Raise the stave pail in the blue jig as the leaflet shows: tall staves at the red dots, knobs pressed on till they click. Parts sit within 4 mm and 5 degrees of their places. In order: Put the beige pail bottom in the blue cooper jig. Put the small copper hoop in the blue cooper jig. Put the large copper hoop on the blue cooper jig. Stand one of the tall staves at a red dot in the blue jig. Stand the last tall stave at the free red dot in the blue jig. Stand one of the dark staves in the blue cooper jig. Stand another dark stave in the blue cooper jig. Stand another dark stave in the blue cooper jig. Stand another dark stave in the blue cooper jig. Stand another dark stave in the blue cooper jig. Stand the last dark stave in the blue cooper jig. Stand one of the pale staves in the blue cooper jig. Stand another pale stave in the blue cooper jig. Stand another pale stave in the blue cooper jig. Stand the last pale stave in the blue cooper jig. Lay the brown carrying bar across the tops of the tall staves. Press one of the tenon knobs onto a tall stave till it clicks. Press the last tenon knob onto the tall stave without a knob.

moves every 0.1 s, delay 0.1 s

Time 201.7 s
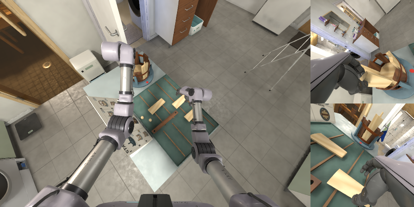C568 R552693340500600500434500575062t515508624i524586625m505585625r489540566l473538560e558640244 L455630378475595520468511406010t515466624i521441625m505442625r488457556l472460551e464616272 E500569

R501502499t500504500i500498500m500498500 L500512501
Rt500499500m500501500r500500501 L501515503
R501502499m500501500 L502518504
Rm500501500 L501521504
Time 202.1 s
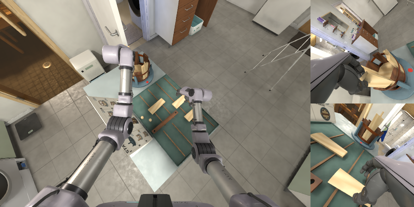C568 R552693340500600500434500575060t515510624i524584625m505585625r489540566l473537560e558640244 L455636379476595520466511407010t515466624i521441625m505442625r488457556l472460551e463617271 E500569

R501502499 L501524503
R501502498 L501528503
L501530503
R500501499 L501530504
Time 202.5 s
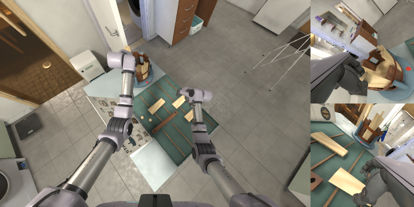C568 R553694339500600500434500575060t515509624i524584625m505585625r489540566l473537560e558640244 L455647380476595520466511406010t515466624i521441625m505442625r488457556l472460551e462619270 E500569

R500501500501500500500 L501530504500500501500
R500502499 L502526504
R501502499 L502522503500500500500
R501502499 L501515502
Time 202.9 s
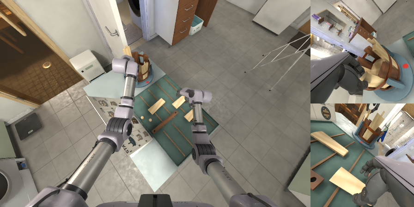C568 R553695339500600501434500575060t515509624i524584625m505585625r489540566l473537560e558641243 L456659382475595520466510406010t515466624i521441625m505442625r488457556l472460551e461619270 E500569

R500502500 L500509500
R500507500 L500507498
R500512500 L499506496
R500514500 L500506498
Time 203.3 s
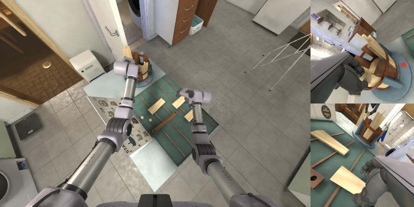C568 R553698338500600501434499575060t515509624i524584625m505585625r489540566l473537560e558641243 L456662381475595520466511406010t515466624i521441625m505442625r488457556l472460551e461620269 E500569

R500513500 L500508500
R500511500 L501509502
R500509500 L501511502
R500506499 L501512501
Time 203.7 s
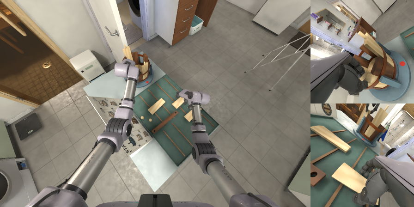C568 R553703338500600501434499575060t515509624i524584625m505585625r489540566l473537560e558640244 L456666381475595520466511406010t515466624i521442625m505442625r488457556l472460551e461620270 E500569

R500504500 L500513499501500500500
hold
L500503499
hold
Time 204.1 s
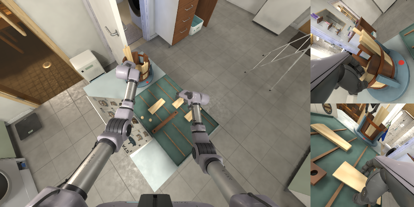C568 R553704339500600501434499575060t515509624i524584625m505585625r489540566l473537560e558640244 L456669381475595521466512407010t515466624i521442625m505442625r488457556l472460551e461620269 E500569

hold
Rt500502500i500498500m500498500 Lt501488496i500507498m500505498
Rt500505500i500495500m500495500 Lt500496499i500502499m500502499
Rt500508500m500491500 Lt500501500i500499500m500499500
Rt500504500i500495500m500495500 L500501499
Rt500504500i500495500m500495500 Lt500501500i500499500m500499500
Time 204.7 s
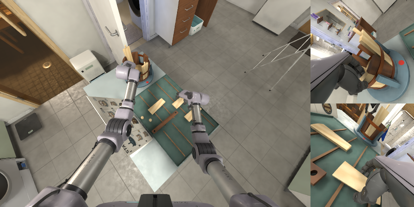C568 R553704339500600501434499575049t515515624i523580625m505578625r489540566l473537560e558640244 L456669381475595521466512407012t514468624i522440625m505441625r488457556l472460551e461621269 E500569

Rt500504500i500495500m500496500 L500498500i500499500m500499500
R500496500t501500500i500499500m500499500 L499487499t500503500i500497500m500497500
R500491500t501513498i500495499m500495498r500500498l500501499 L500475498500499499500t501506500i501492500m500493500r500501503l500501502
R499481502500500501500t502525495i499489498m500489497r500500497l500500497 L503469497498496495500t501509500i501490500m500490500r500501505l500501504
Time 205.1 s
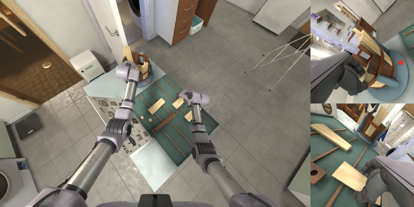C568 R553703338500600501434499575046t515515625i523577626m505576626r489540566l473537560e558640244 L456666381475595521467512406017t514470624i522438625m505438625r488457556l472460551e461621269 E500569

R496472505501501502500t502530493i499486498m500487496r500500497 L506468498496492490500t501511500i501489500m500488500r500501505l500501504
R486468518504505506500t502525494i499488498m500488497r500500497l500500497 L511471499494485482500t500511500i501489500m500488500r500501506l500501505
R474468531507508511500t502524495i499487498m500487497r500500497l500500498 L515477500492479476500t500508500i501492500r500501505l500501504
R466466540508510515500t502520496i499489498m500489497r500500497l500500498 L517480500490476474500m500495500r500501504l500501504
